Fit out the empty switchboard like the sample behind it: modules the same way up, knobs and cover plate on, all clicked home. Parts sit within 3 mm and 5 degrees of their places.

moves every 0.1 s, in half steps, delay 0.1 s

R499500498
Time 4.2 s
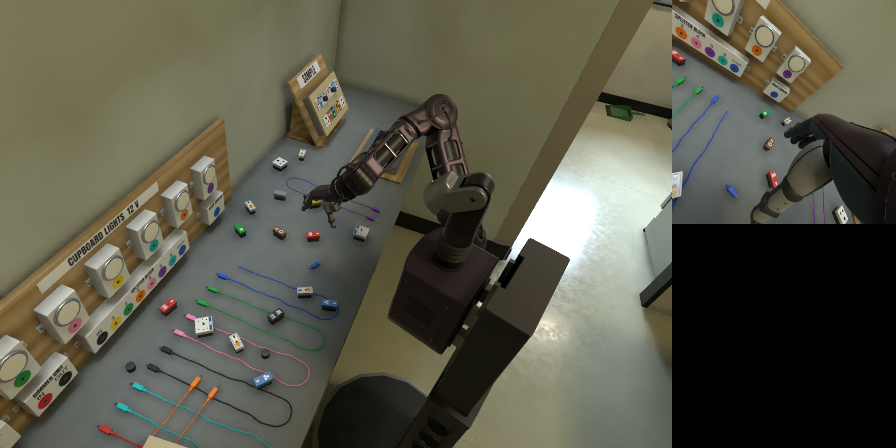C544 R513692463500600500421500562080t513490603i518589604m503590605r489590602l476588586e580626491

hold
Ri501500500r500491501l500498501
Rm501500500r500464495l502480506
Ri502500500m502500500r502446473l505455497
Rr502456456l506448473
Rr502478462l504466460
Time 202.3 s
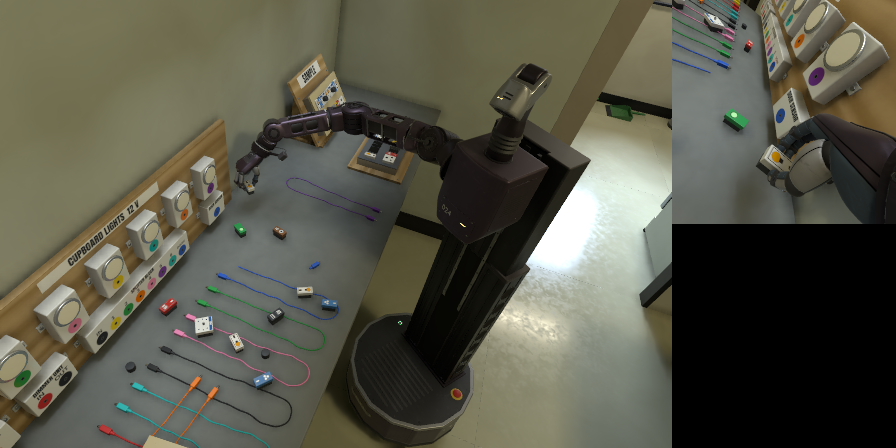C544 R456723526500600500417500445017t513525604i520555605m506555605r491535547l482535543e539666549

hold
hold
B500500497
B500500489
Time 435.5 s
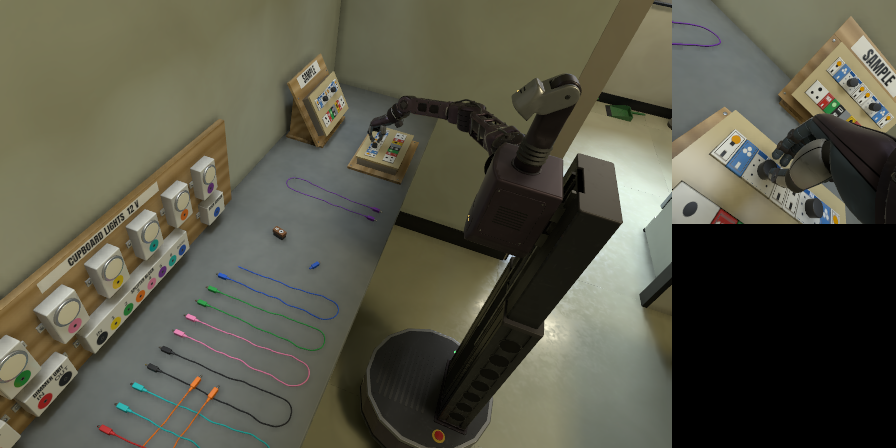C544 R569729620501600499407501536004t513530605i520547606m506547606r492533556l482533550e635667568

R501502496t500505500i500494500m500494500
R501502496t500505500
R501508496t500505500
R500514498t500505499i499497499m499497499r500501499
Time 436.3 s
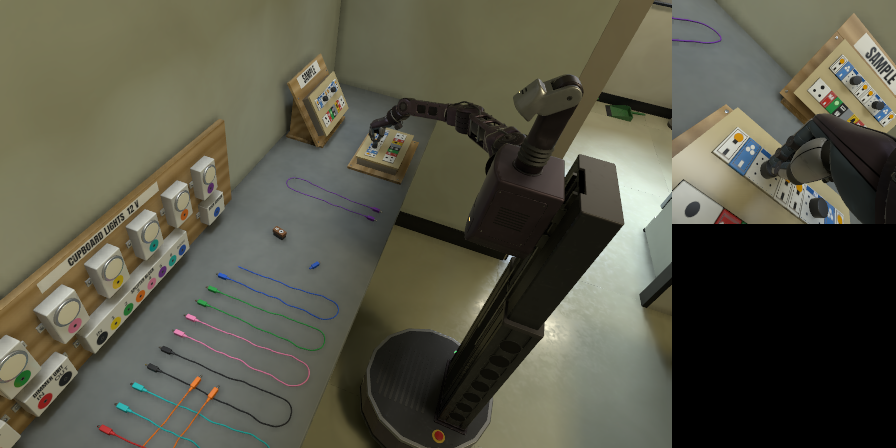C544 R569731620501600500407501536000t513535604i520541605m505541605r492534554l482533549e633668567

R498532500499498498500t501512496i499495498m500495497r500500498l500500498
R496528499t501511496
R496510499t501506498i500501500m499498499
R496490499t500499499i500505500m500504500r500500502l500500501
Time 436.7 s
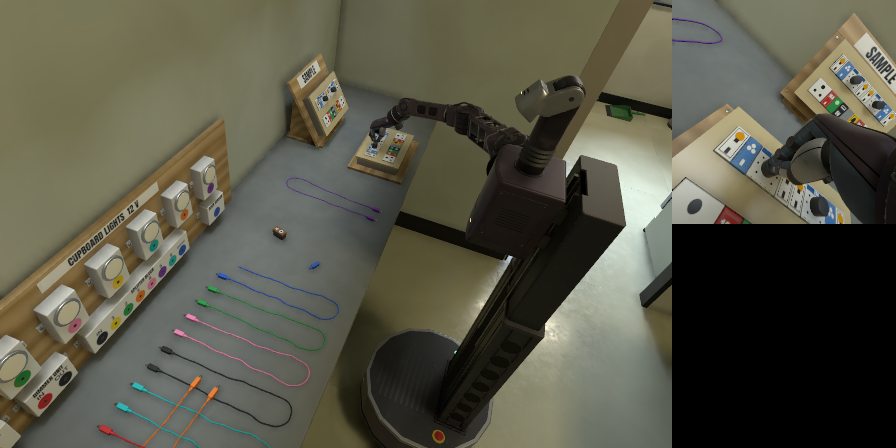C544 R569731620502600499407502536000t513536604i520541605m505541605r492534552l482533547e633668567

R498486500t500494500i501509501m500508500r500500503l500500503
R499486498i501509501
Rt500495501i500505500m500505501
Rl500500501
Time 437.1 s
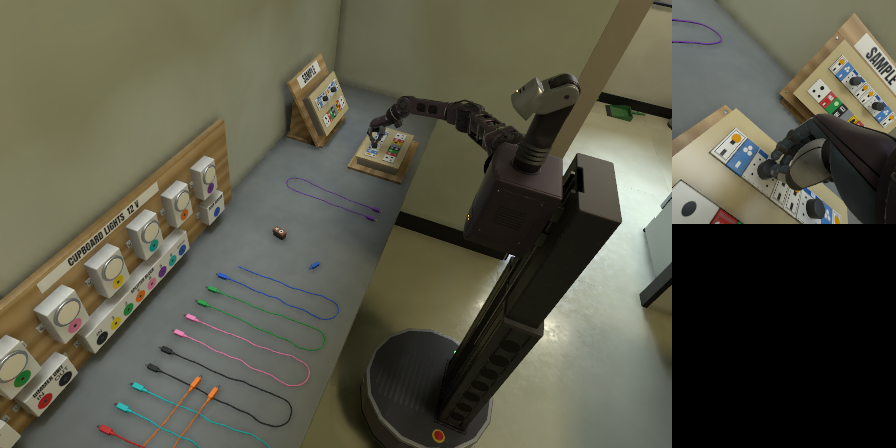C544 R569729620502600499407502536005t512531604i521549606m506549605r492534555l482533549e634667568

hold
R500492498t500488500i500512500m500512500
R502478499t500476500i500523500m500523500
R513456507t500475500i500525500m500524500
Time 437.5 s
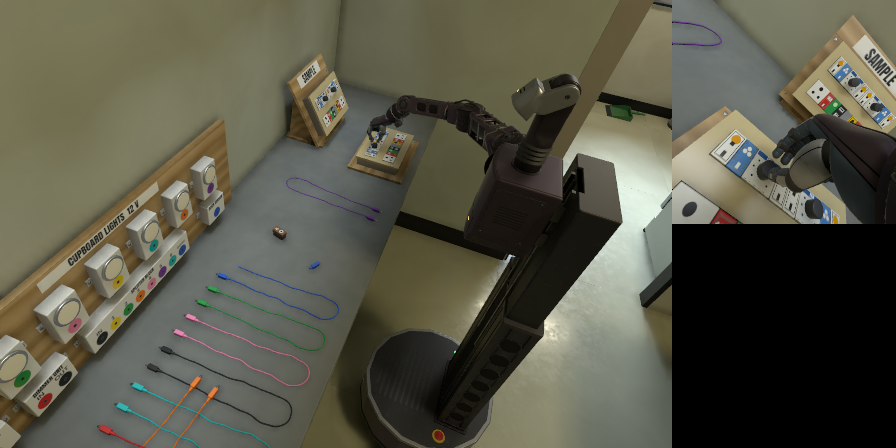C544 R569727620502600499407502536026t512520605i520559606m505559606r492534555l482533550e635666568

R531434524
R549418543501500502500e519464507
R567412557
R567422555501500502500
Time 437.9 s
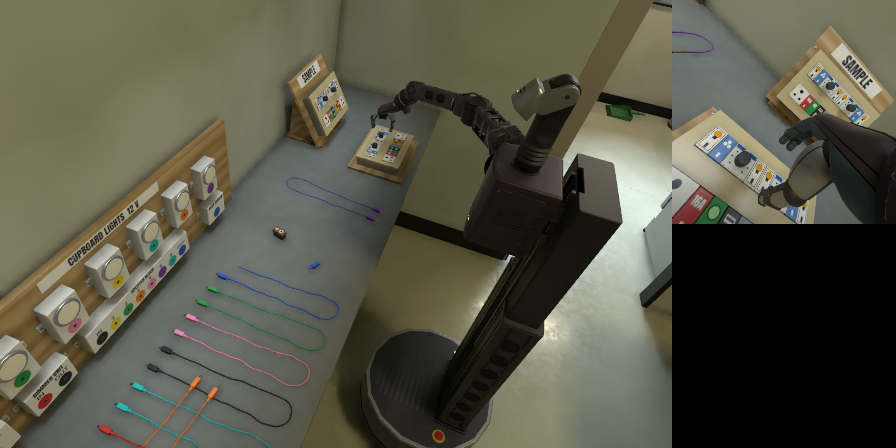C544 R578712629501600500407501536059t512503605i520575605m505575605r492534555l482533550e639660569

R552440541
R529464523
R512484509500500500500
hold
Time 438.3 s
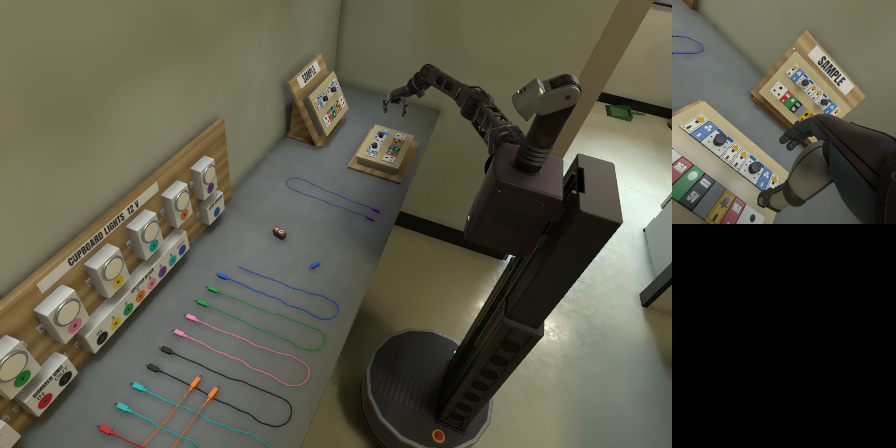C544 R585704635500600500406500535060t512503605i520575605m505575605r492534555l482533550e637657570

hold
hold
hold
R499498496
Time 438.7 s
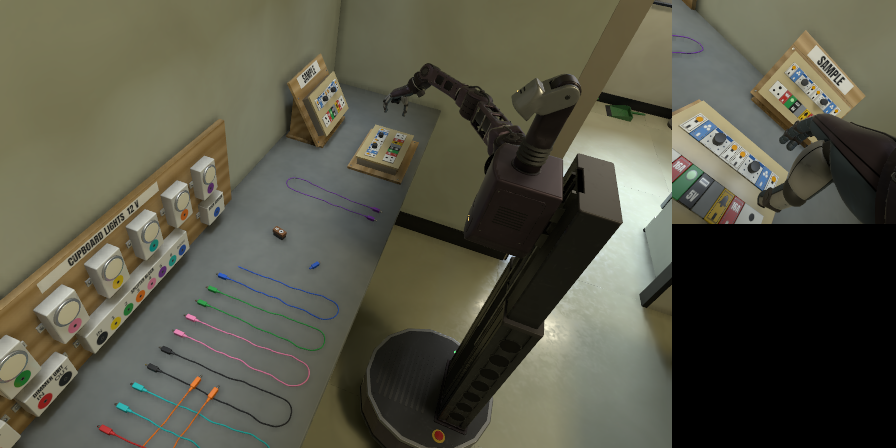C544 R585704635500600500406500535060t512503605i520575605m505575605r492534555l482533550e636657570

hold
hold
hold
hold
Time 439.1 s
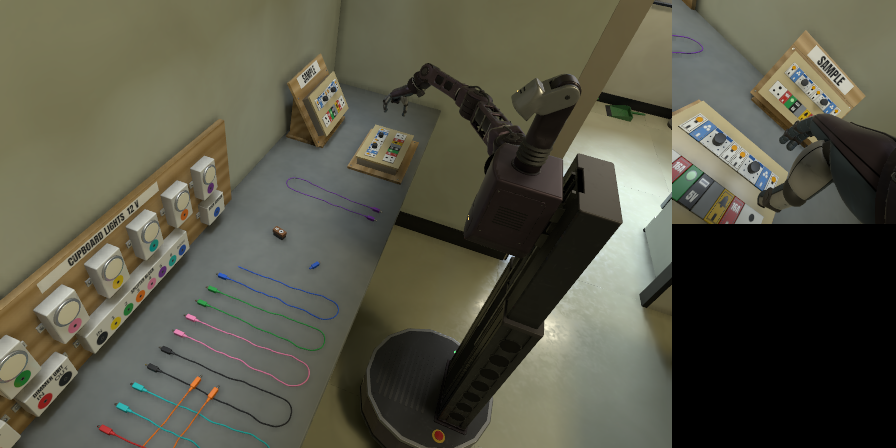C544 R585704635500600500406500535060t512503605i520575605m505575605r492534555l482533550e636657570

done
